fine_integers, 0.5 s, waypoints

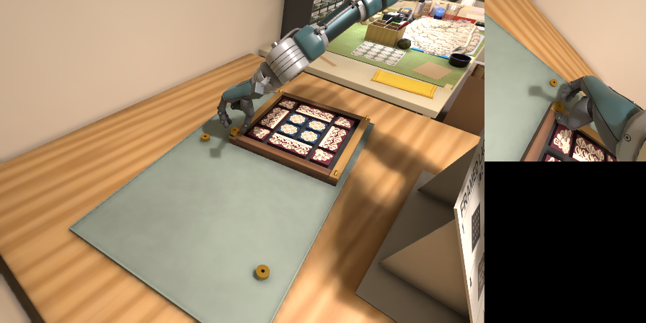R 631 -227 65, 3 -1 -100, 99 -14 3, 31, tips 15 24 124, 24 70 125, 6 70 125, -10 41 61, -22 40 55. Base. Camera 407 396 522, 23 -71 -66, -94 -34 3
63073,-22699,6486,23435,20433,243,3121,1532,2397,12417,2366,6995,12535,622,7042,12488,-999,4082,6147,-2187,4046,5515,0,0,0

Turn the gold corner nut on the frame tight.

63089,-22656,6623,18032,25394,550,3180,1544,2358,12420,2369,7003,12533,619,7057,12485,-1000,4102,6545,-2108,3864,5937,-13,5,-2
